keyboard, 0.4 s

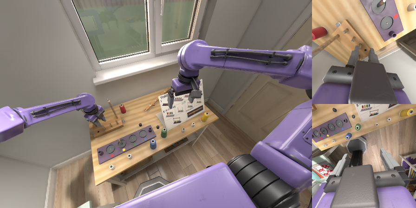R 112 353 317, 0 100 0, 95 0 31, 94. L -358 594 356, 0 100 0, -36 0 -93, 32. Base. Camera 782, 0 76 65, 100 0 0

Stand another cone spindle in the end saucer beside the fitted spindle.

L> a26 f38 w19 q30
